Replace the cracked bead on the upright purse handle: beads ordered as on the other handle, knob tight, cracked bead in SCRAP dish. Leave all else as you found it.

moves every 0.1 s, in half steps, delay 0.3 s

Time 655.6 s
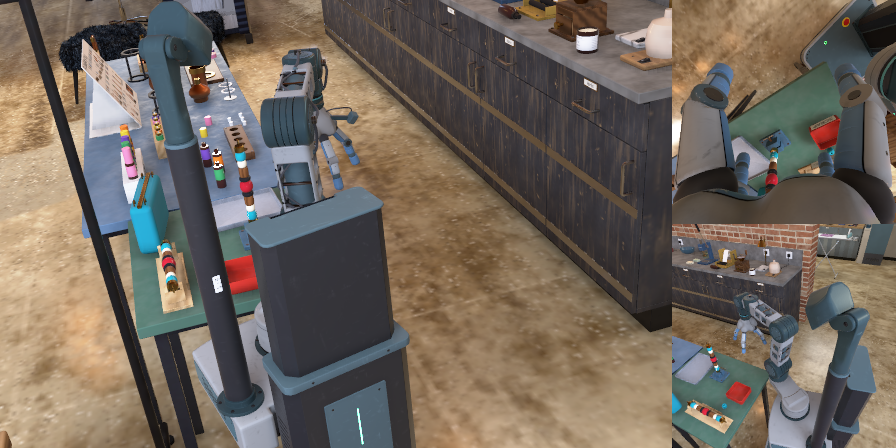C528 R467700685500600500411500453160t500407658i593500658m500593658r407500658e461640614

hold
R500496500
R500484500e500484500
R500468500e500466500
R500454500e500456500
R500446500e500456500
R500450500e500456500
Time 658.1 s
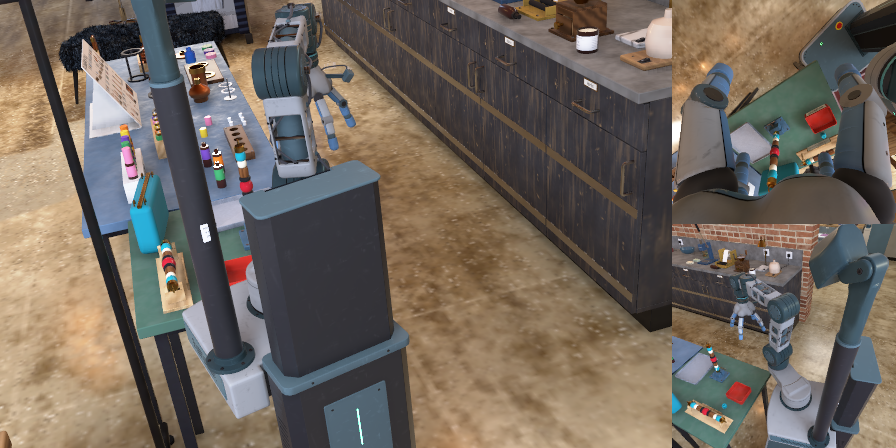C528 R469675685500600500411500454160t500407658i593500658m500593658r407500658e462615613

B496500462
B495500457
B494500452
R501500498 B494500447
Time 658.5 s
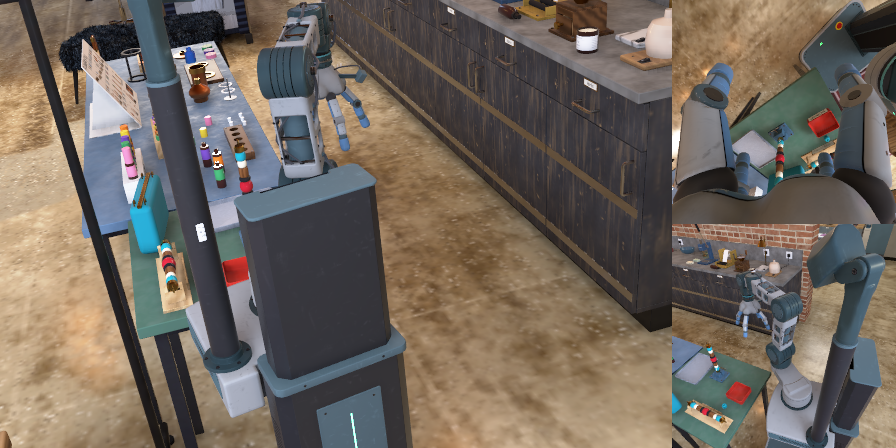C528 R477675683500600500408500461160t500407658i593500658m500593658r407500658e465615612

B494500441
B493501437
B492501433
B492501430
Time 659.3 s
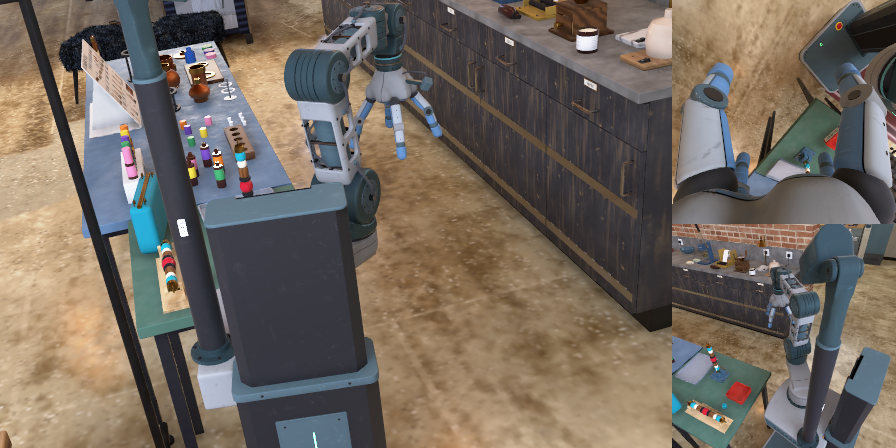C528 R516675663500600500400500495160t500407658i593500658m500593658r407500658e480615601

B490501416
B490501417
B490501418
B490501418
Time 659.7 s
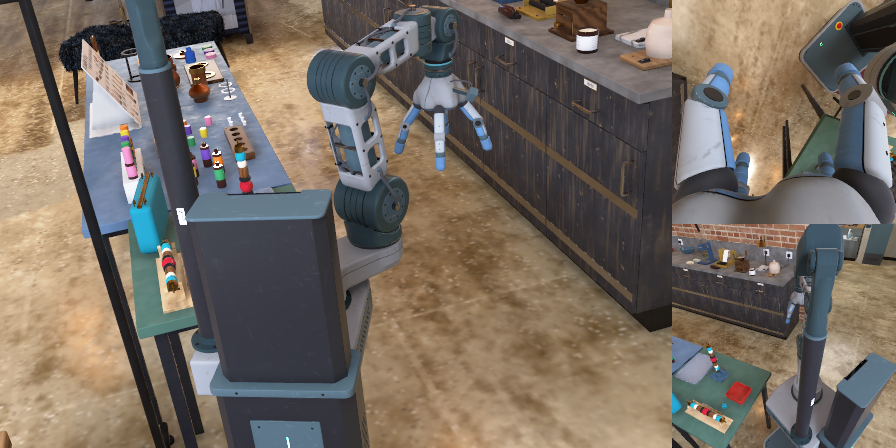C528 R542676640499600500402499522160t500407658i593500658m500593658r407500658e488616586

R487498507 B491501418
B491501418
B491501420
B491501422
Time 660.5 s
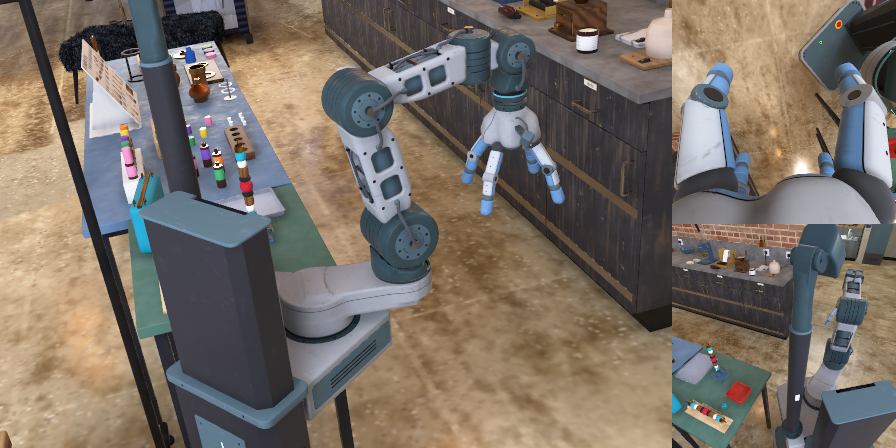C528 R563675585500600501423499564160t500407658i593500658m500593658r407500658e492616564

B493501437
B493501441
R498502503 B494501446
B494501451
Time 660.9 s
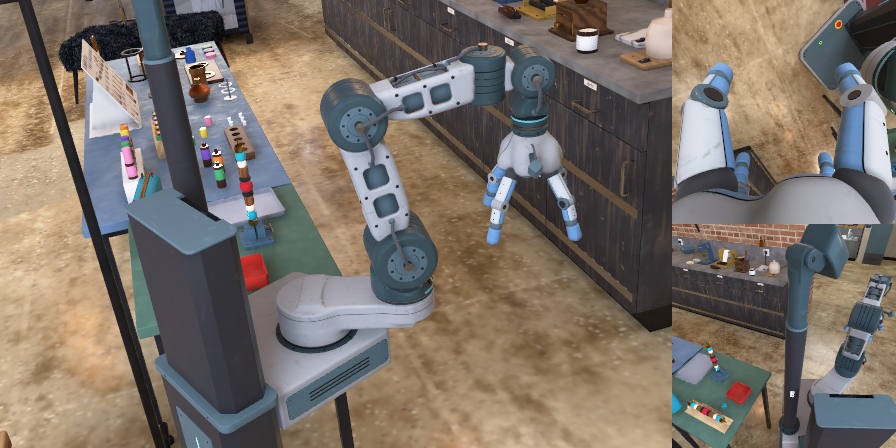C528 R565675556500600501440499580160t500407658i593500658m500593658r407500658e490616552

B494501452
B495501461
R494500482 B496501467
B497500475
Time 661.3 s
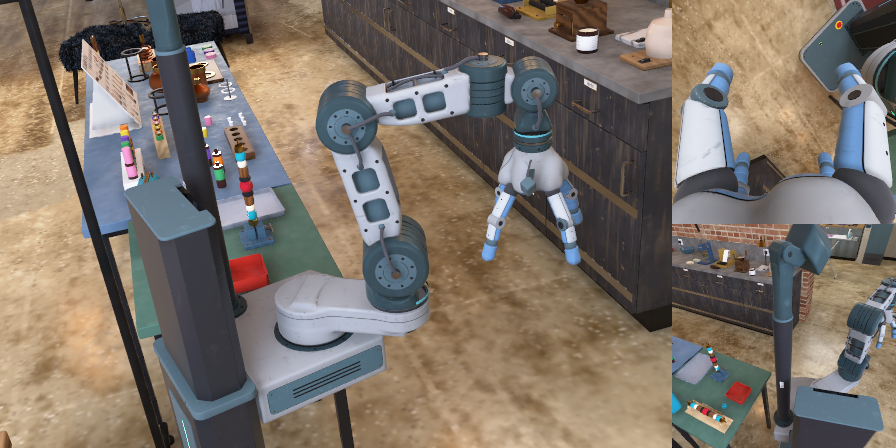C528 R563675539500600498455501589160t500407658i593500658m500593658r407500658e487616542

B499500480
R495502496 B499500485
R498502506 B499500490
hold
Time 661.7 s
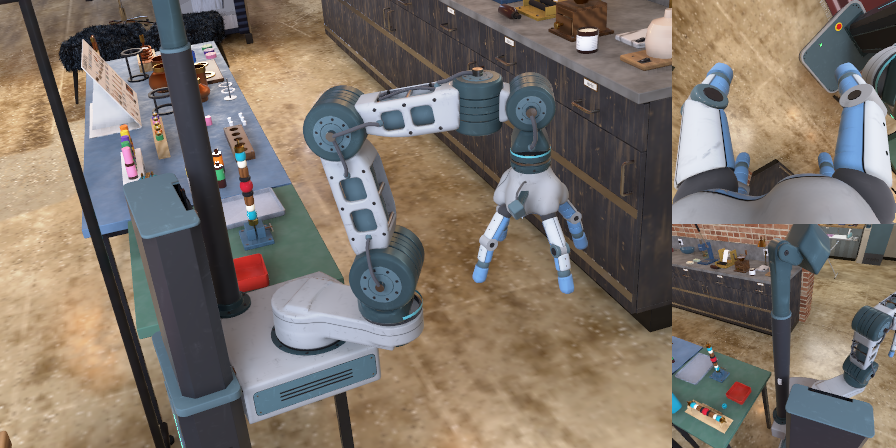C528 R558675524500600499464501593160t500407658i593500658m500593658r407500658e485616539

hold
hold
hold
hold
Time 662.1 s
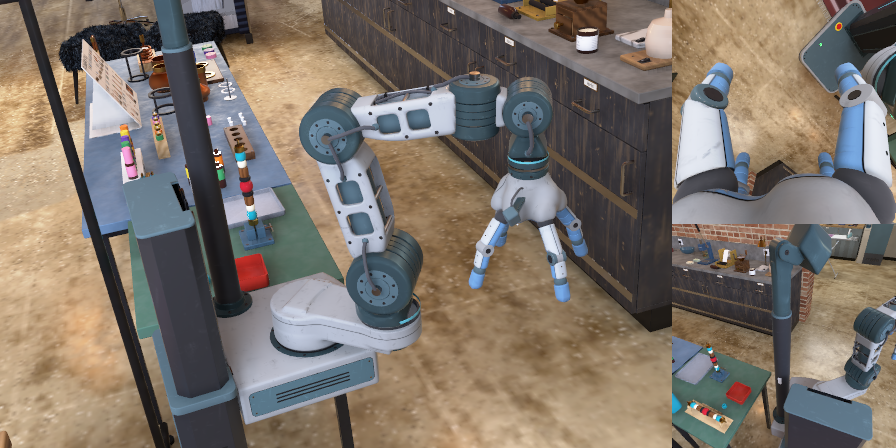C528 R557675520500600500467500594160t500407658i593500658m500593658r407500658e484616537

R497500500
B502500501
B506500504
B511500507
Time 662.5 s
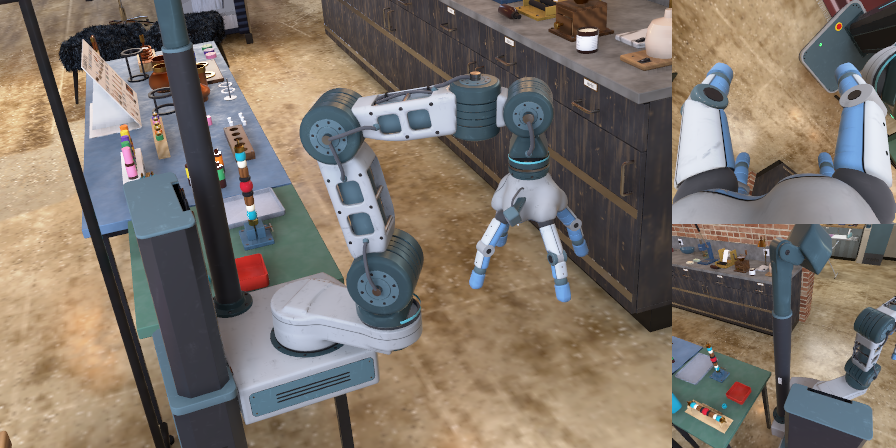C528 R557675520500600500467500594160t500407658i593500658m500593658r407500658e484616537

B516500510
B522500513
B528500517
B533501520
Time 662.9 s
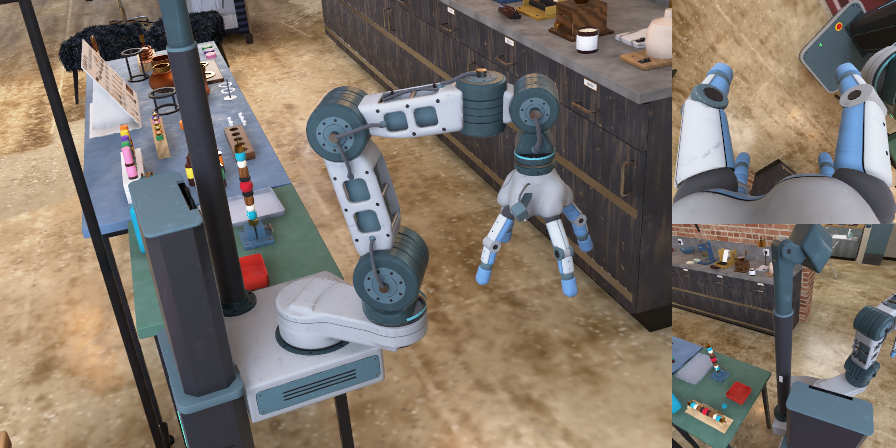C528 R562675525500600500465500593160t500407658i593500658m500593658r407500658e488616540

B538501523
B542501525
B546501528
B551501533
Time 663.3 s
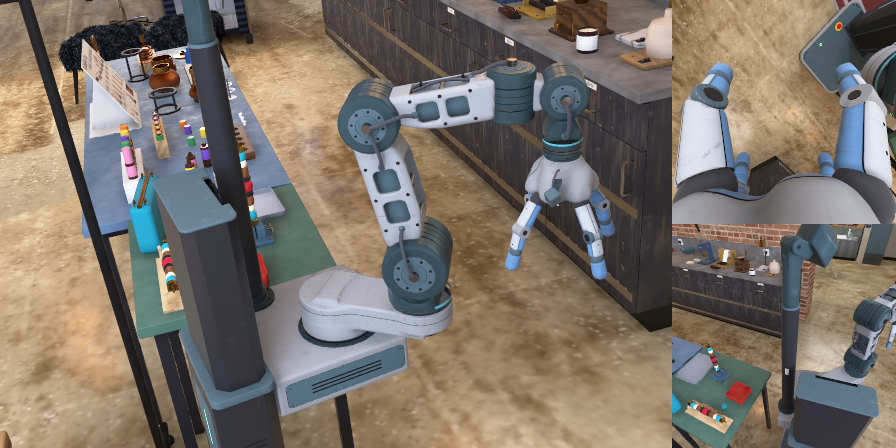C528 R574675534500600500459500591160t500407658i593500658m500593658r407500658e498616545

B555502535
B558502538
B562502540
R502502501 B565502541
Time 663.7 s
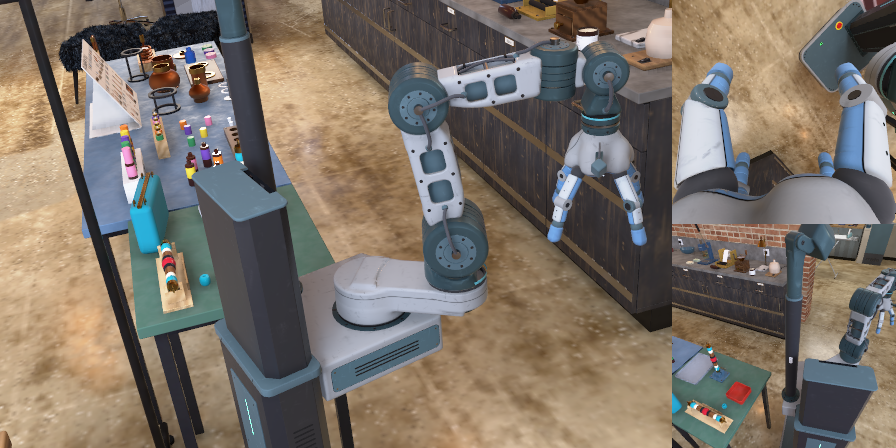C528 R596675555500600500451500587160t500407658i593500658m500593658r407500658e520615558

B566503543
B568503544
B570503544
B571503544
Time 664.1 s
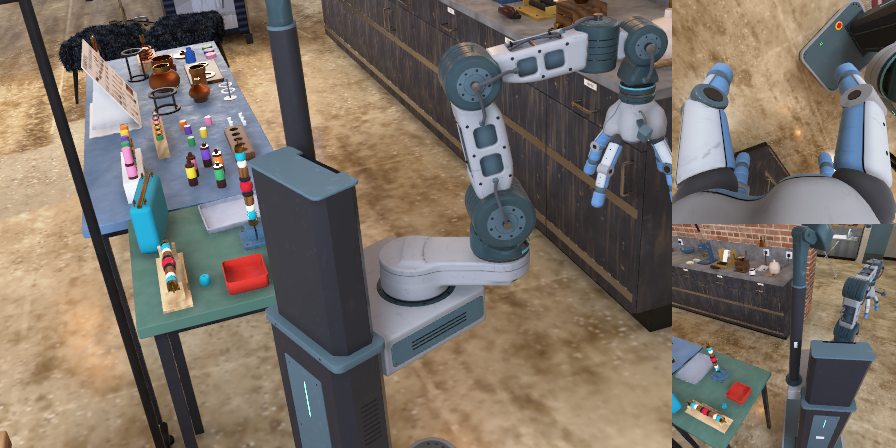C528 R619675585500600500440500580160t500407658i593500658m500593658r407500658e544615578

B571503546
B572503546
B572503546
B571503545
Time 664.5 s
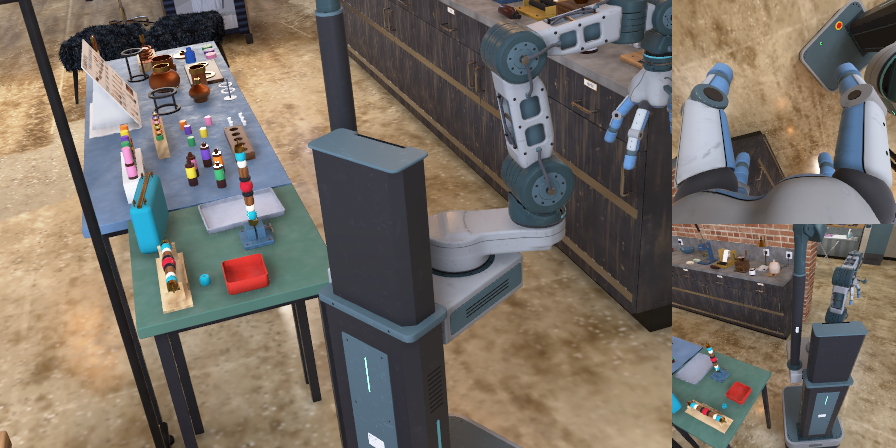C528 R640675622500600500429500571160t500407658i593500658m500593658r407500658e567615604

B570503545
B568503544
B566503542
B564503540
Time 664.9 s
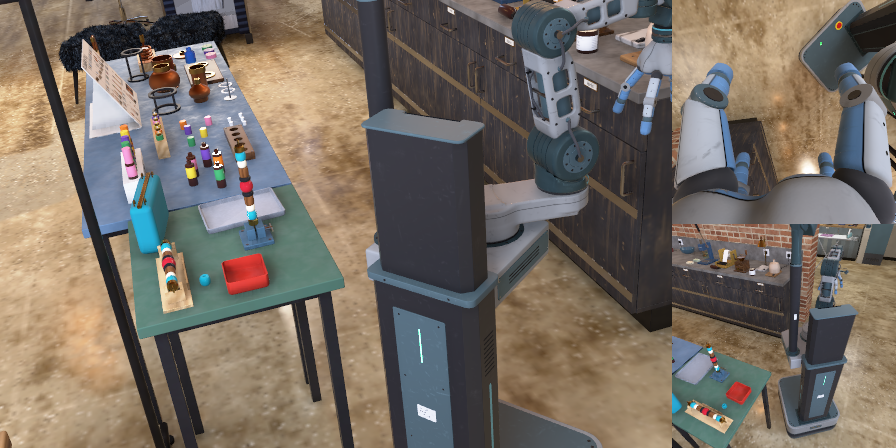C528 R657675662500600500420500560160t500407658i593500658m500593658r407500658e588615633

B561503539
B558503536
B554502533
B550502530
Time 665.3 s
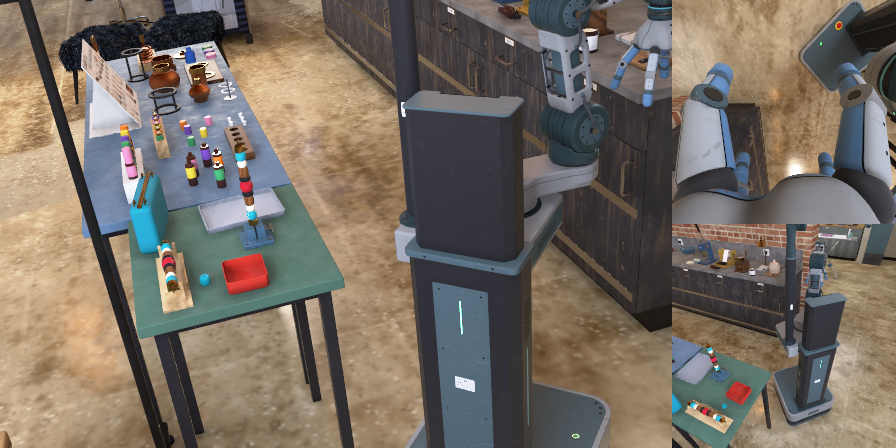C528 R667675701500600500413500549160t500407658i593500658m500593658r407500658e602615663

B547502529
B542502526
B537501522
B532501518
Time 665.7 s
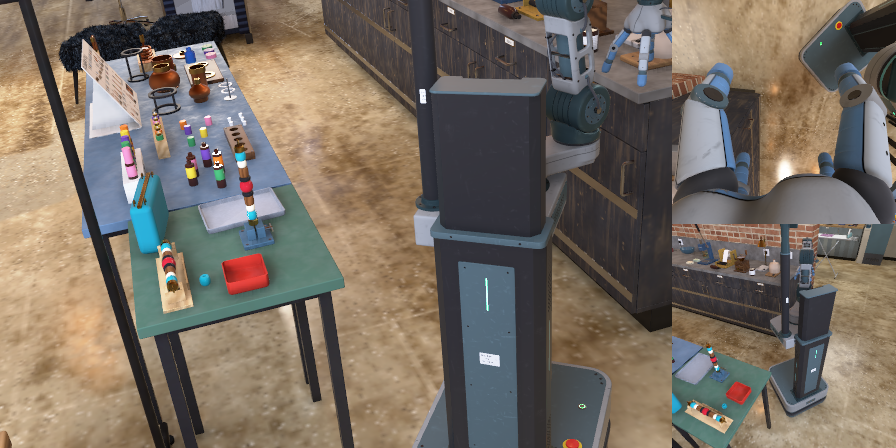C528 R671675733500600500408500539160t500407658i593500658m500593658r407500658e611615689

R500498497 B527501515
B522501512
B517501507
R501500498 B511501504
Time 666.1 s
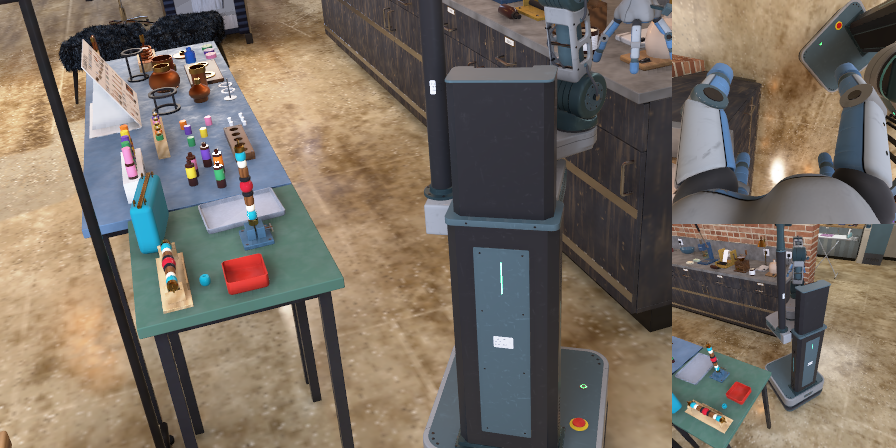C528 R672675757500600500405500531160t500407658i593500658m500593658r407500658e616615711

B505501502
B501501503
B500501508
B501501515
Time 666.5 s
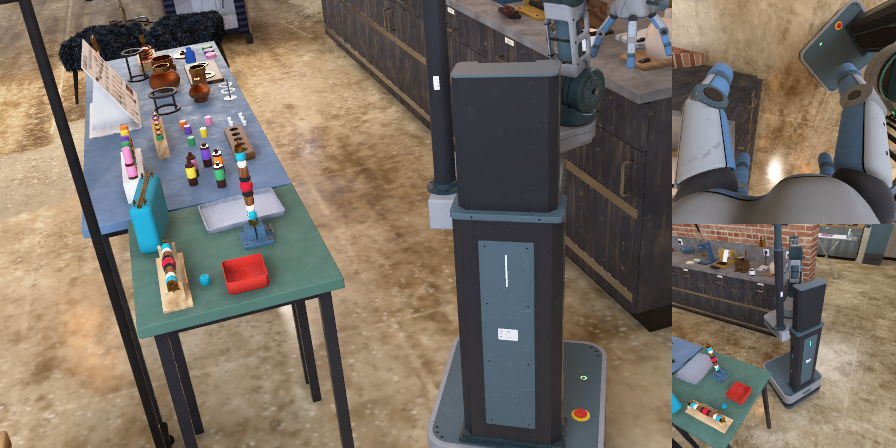C528 R673675763500600500405500530160t500407658i593500658m500593658r407500658e617615717

B502501521
R499500502 B503501525
B503501530
B504501535
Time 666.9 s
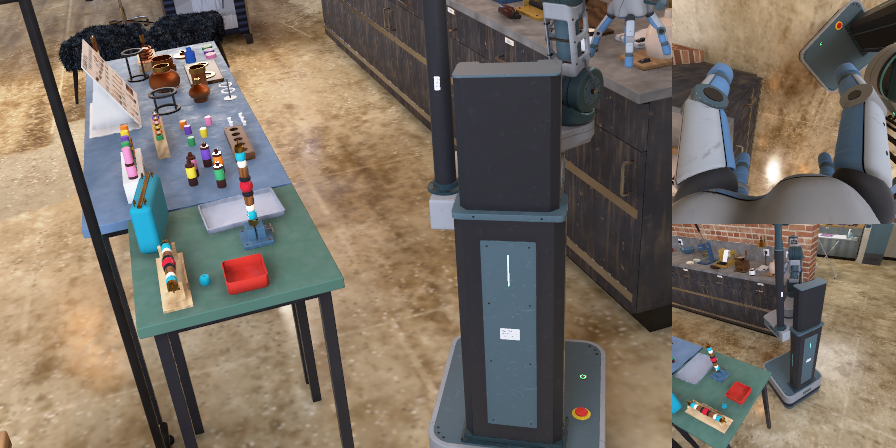C528 R670675767500600500404500527160t500407658i593500658m500593658r407500658e617615719

B505501540
R499500502 B505501544
B505501549
B506501554
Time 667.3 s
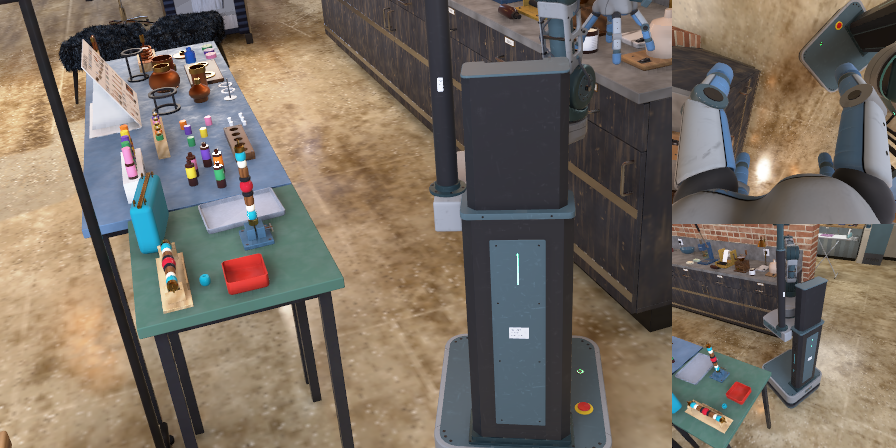C528 R662675778500600500401500516160t500407658i593500658m500593658r407500658e614615724

B507501558
B507501562
B507501565
B507501569
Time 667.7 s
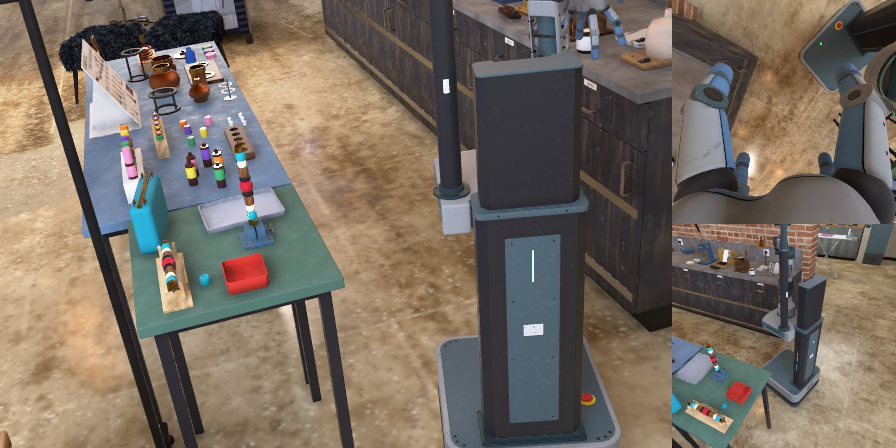C528 R647675792500600500400500499160t500407658i593500658m500593658r407500658e609615731

R499500502 B508501572
B508501575
B508501577
B509502579
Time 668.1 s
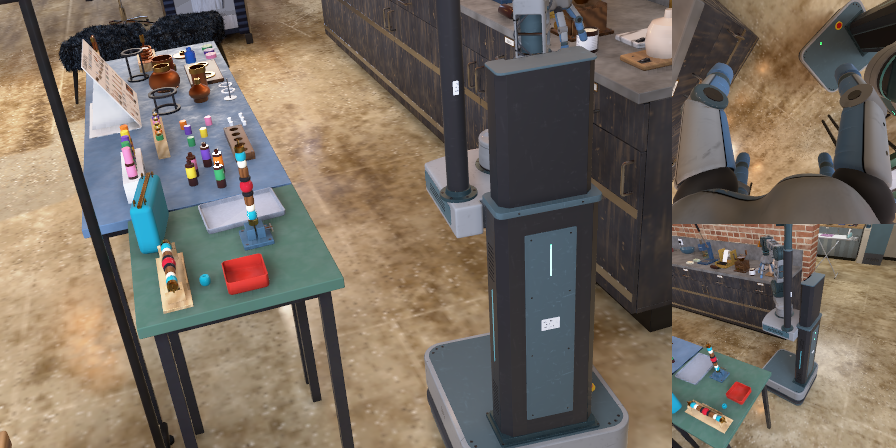C528 R628675805500600500402500480160t500407658i593500658m500593658r407500658e603615737

B509502581
B508502580
B508502581
B509502583
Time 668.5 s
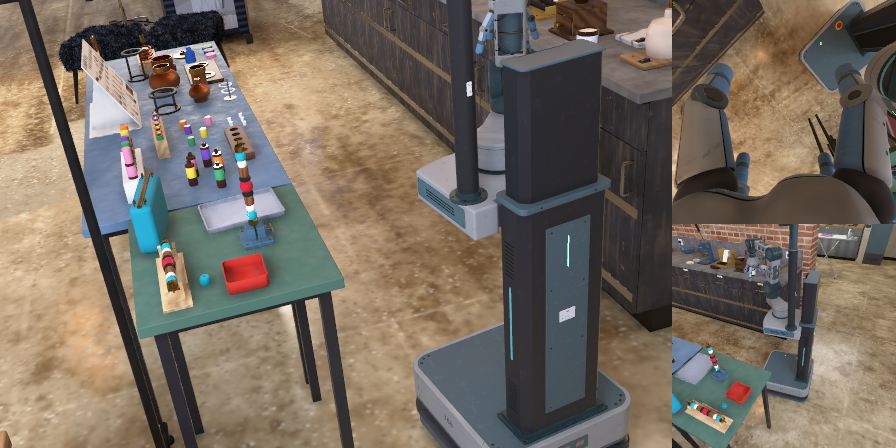C528 R599675817500600500410500457160t500407658i593500658m500593658r407500658e592615745

B509502583
B509502581
B508502580
B508502578
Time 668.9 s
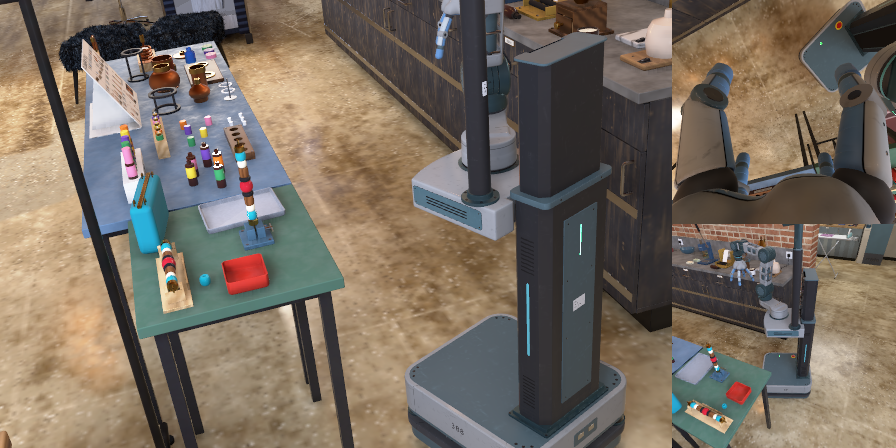C528 R567675821500600500424500435160t500407658i593500658m500593658r407500658e579615749

B508502577
B508502575
B508502572
B507502569
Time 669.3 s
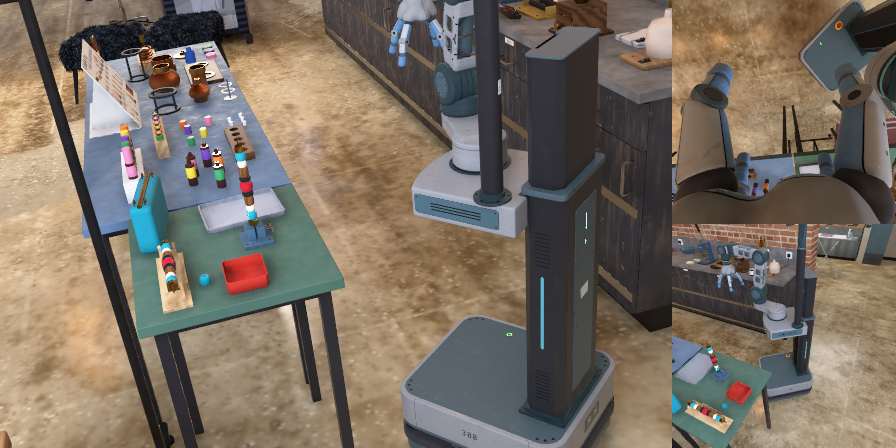C528 R536675817500600500442500418160t500407658i593500658m500593658r407500658e565615750

B507502565
B506502562
B506502558
B505502554
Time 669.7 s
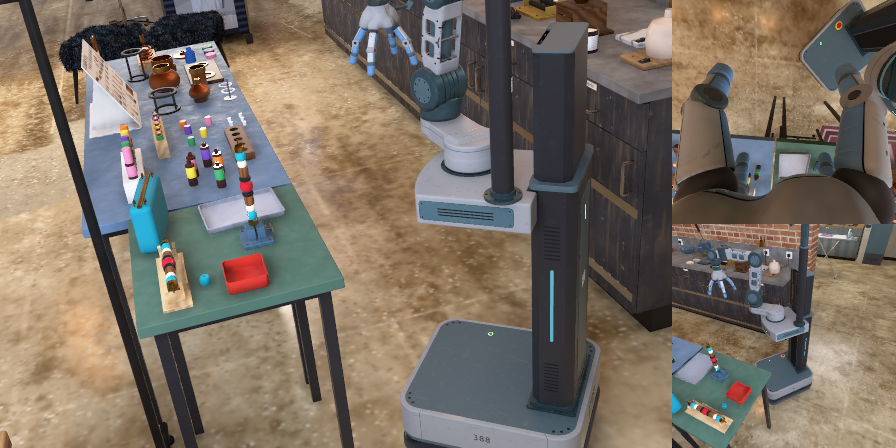C528 R508675805500600500464500407160t500407658i593500658m500593658r407500658e550615747

B505502549
B504502544
R502500501 B503502540
B502502535
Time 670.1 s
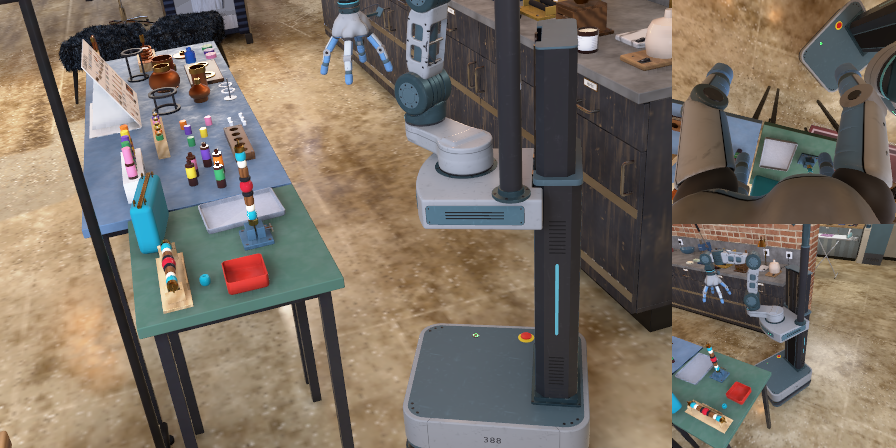C528 R492675795500600500479500402160t500407658i593500658m500593658r407500658e544615745

B502502530
B501502524
B500502518
B500502513
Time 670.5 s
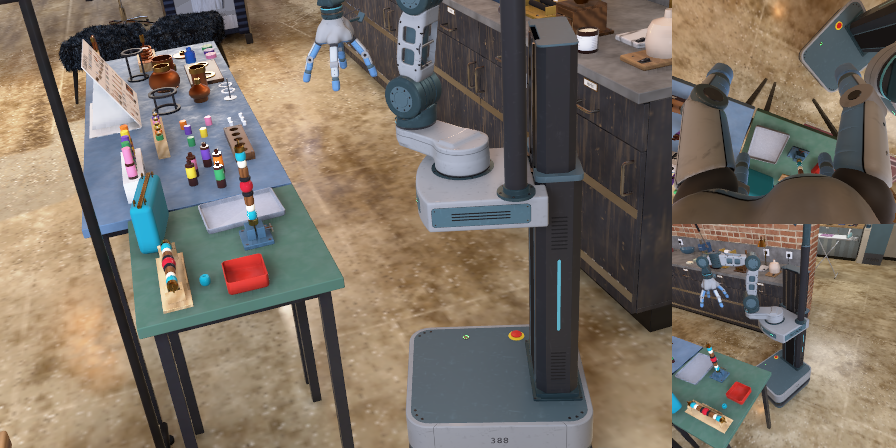C528 R481675785500600500490500400160t500407658i593500658m500593658r407500658e538615741

R502500501 B500502508
hold
hold
hold
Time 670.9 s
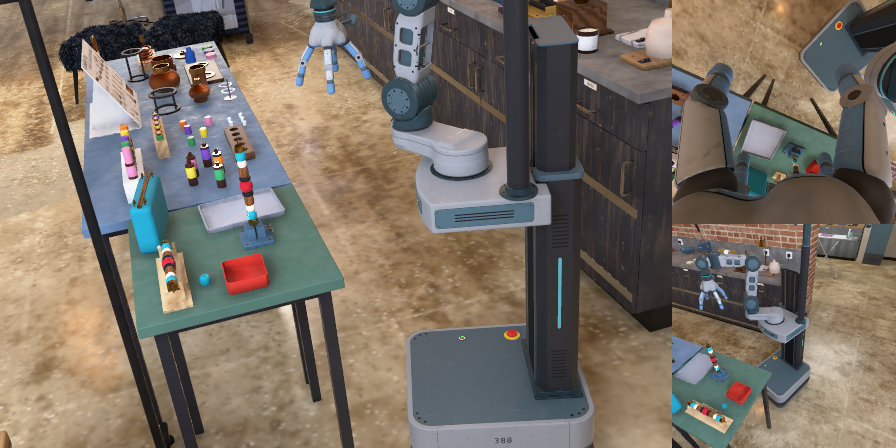C528 R477675781500600500495500400160t500407658i593500658m500593658r407500658e536615739

hold
R488498486500524500500t500508500i492500500m500492500r508500500 B500500500
R477496471500550500500t500512500i488500500m500488500r512500500
R462496454500576500500t500511500i489500500m500489500r511500500
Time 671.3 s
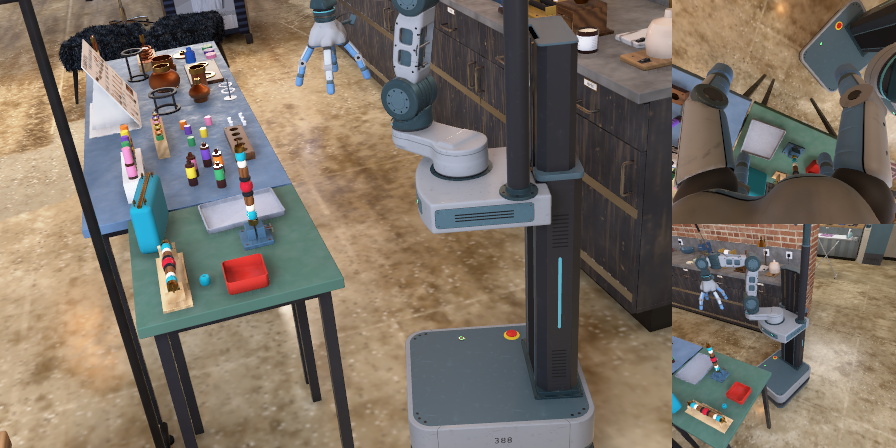C528 R477675781500600500495500400160t500407658i593500658m500593658r407500658e536615739

R454494445500596500500t500511499i489500499m500489499r510500499
R449492439500606500500t500511500i489500500m500489500r511500500
R447494438500608500500t500511500i489500500m500489500r511500500
R449494439499608502500t500512500i488500500m500488500r512500500
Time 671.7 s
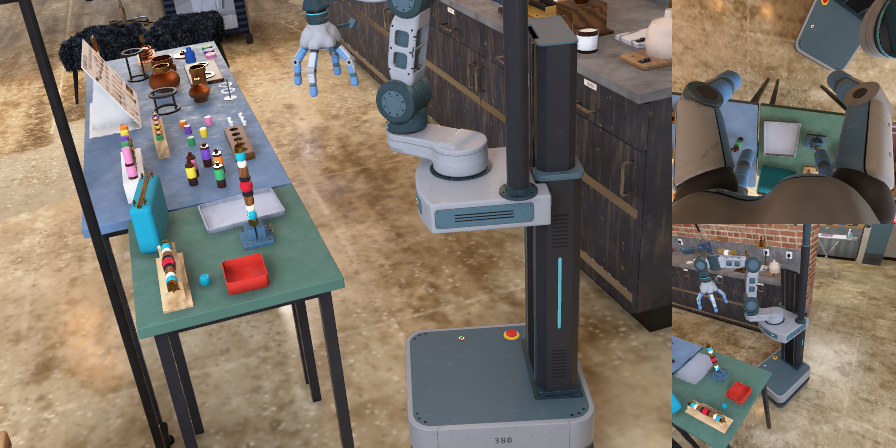C528 R471674775500600500454500411144t500419658i582500658m500582658r418500658e533615736

R449492439499608502500t500512500i489500500m500489500r511500500e464498459
R449492439499608502500t500511500i489500500m500489500r511500500e463498460
R450492440500608500500t500512500i489500500m500489500r511500500e463498463
R449490439500608500500t500512500i489500500m500489500r511500500e462498467
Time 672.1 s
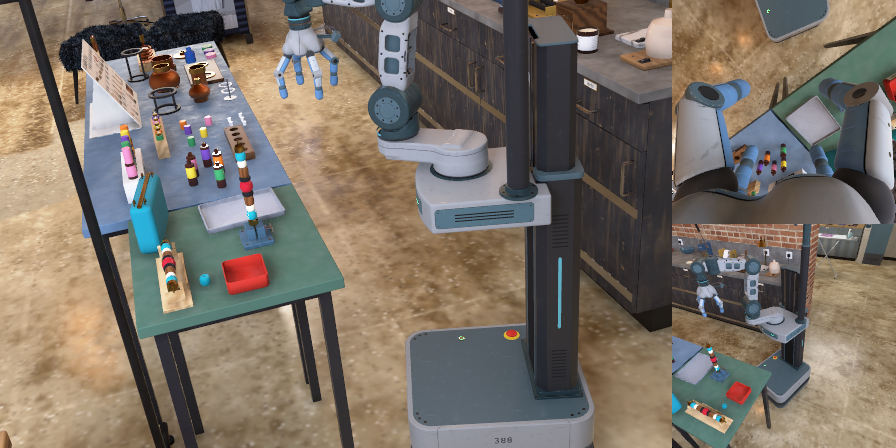C528 R460673761500600501404500471117t500433658i569500658m500569658r431500658e525615729

R449490439500608500500t500512500i489500500m500489500r511500500
R450492440500608500500t500512500i488500500m500488500r512500500
R450492440502608501500t500505500i488500500m500488500r512500500
R452494441500602503500t500505500i494500500m500494500r505500500e466502475
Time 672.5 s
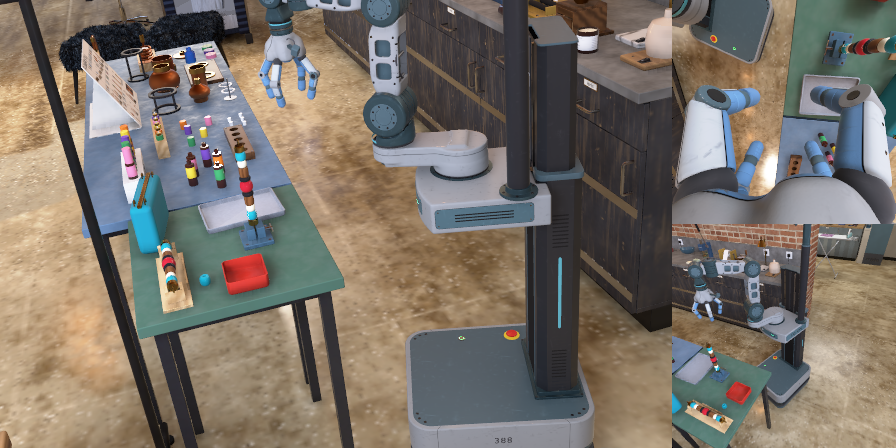C528 R449671748500600500413500549090t500447658i557500658m500557658r443500658e516614722

R454496445502596501500i494500500m500494500r506500500e473502486
R456496447500596500500t500505499i495500499m500495499r506500499e475502490
R454494445500598500500t500501500i498500500m500498500r502500500e469504488
R452492444500600500500i499500500m500499500r502500500e462508480
